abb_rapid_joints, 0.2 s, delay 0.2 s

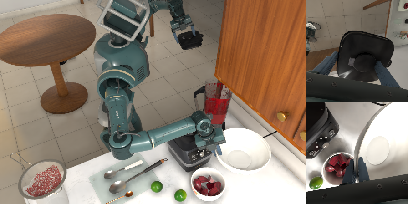R joints 81 80 -76 106 -98 73 -69, 487 -411 187, 41 5 -91, 91 7 41, 8. L joints 117 77 -83 133 100 -104 -19, 344 305 309, 31 7 -95, 92 25 31, 90. Torso joints 489. Base. Camera 317 -1202 1165, -9 74 -67, 100 9 -3
T_ROB_R: MoveAbsJ [81.5,79.9,-76.2,105.6,-98.1,72.6,-68.5], vmax, fine, tool0;
T_ROB_R: g_MoveTo 8.3;
T_ROB_L: MoveAbsJ [117.2,77.0,-83.1,132.6,100.2,-103.6,-19.3], vmax, fine, tool0;
T_ROB_L: g_MoveTo 90.4;
Set_torso [489.1];
Set_base [0.0,0.0,0.0];

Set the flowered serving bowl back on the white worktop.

T_ROB_R: MoveAbsJ [75.1,72.1,-80.4,97.3,-106.1,62.7,-61.4], vmax, fine, tool0;
T_ROB_R: g_MoveTo 0.0;
T_ROB_L: MoveAbsJ [117.2,77.3,-83.0,132.8,100.2,-103.6,-19.4], vmax, fine, tool0;
T_ROB_L: g_MoveTo 70.0;
Set_torso [490.2];
